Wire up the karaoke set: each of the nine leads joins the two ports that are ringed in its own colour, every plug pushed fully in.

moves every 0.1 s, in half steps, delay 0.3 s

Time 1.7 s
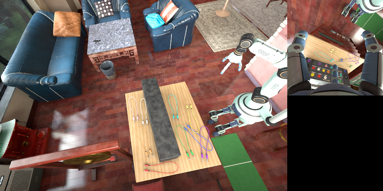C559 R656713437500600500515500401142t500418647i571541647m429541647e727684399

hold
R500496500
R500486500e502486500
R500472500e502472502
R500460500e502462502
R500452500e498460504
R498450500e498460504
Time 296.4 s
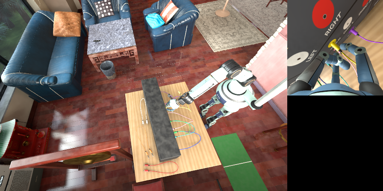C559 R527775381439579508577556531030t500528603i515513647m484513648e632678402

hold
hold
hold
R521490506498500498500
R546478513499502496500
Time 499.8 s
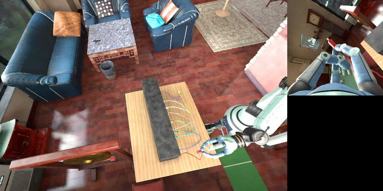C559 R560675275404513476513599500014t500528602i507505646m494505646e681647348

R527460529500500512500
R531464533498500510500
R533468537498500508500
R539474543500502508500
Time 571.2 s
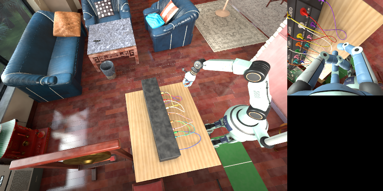C559 R573751429466594493592535519023t500528603i513508646m487508647e653661380

hold
hold
R500500500
Rt500496510i510506500m490505500
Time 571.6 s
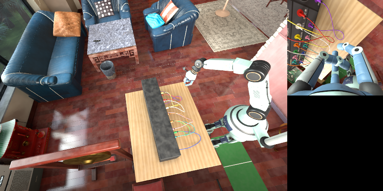C559 R574752430466594494592534519023t500528603i513508646m487508647e653661380

Rt500484527i514508500m486508500
Rt500472535i525514505m475514505
Rt500476522i525514504m475515504
Rt500473516i525514502m475515502
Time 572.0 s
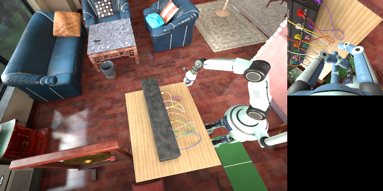C559 R574752430466594494592534519030t500524614i520512646m480511646e653661380

Rt500461516i526515498m474515498
Rt500460513i521512497m479512497
Rt500459507i516509498m484509498
Rt500459499i511506498m488507498
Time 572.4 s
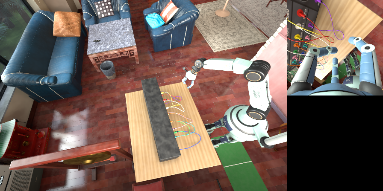C559 R574752430466594494592534519069t500487645i550529650m450529650e653661380

Rt500469497i509505498m491505498
Rt500478496
Rt500486497i504502499
Rt500490498
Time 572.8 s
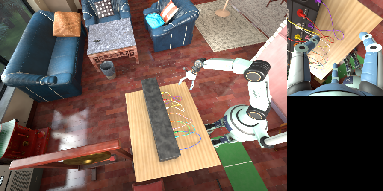C559 R574752430466594494592534519132t500435650i567539648m431540648e653661380

Rt500493499
hold
hold
hold
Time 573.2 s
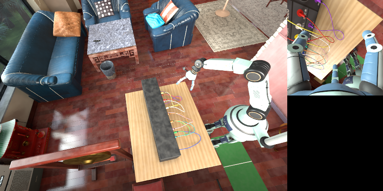C559 R574752430466594494592534519142t500420647i571541647m429541647e653661380

hold
hold
hold
hold
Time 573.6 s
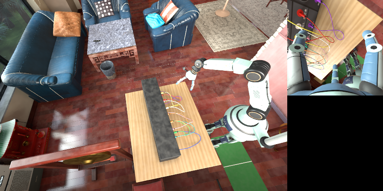C559 R574752430466594494592534519142t500418647i571541647m429541647e653661380

hold
hold
hold
hold
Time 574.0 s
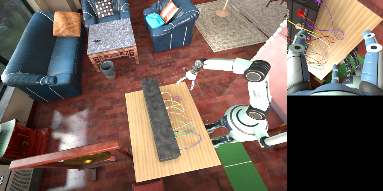C559 R574752430466594494592534519142t500418647i571541647m429541647e653661380

done
